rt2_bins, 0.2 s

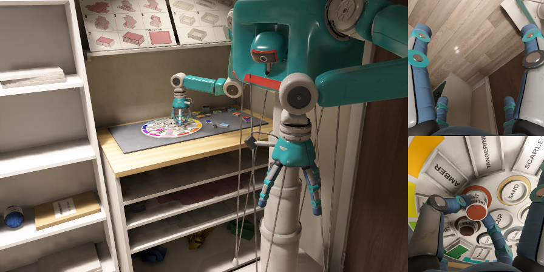R 178 -608 47, 0 0 -100, 89 -46 0, 25, tips 0 -19 123, 93 0 111, 0 20 123, -90 0 114. L 344 423 198, 0 0 -100, 0 -100 0, 126, tips 0 73 123, 73 0 123, 0 -73 123, -73 0 123. Base. Camera 753 869 550, -40 -85 -35, -90 44 -4

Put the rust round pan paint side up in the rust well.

0 127 128 128 128 128 128 236 128 128 128 128 128 128 128 128 128 128 128 128 128 128 128 128 128 128 0 128 128 128 128 128 128 128 128 128 128 128 128 128 128 128
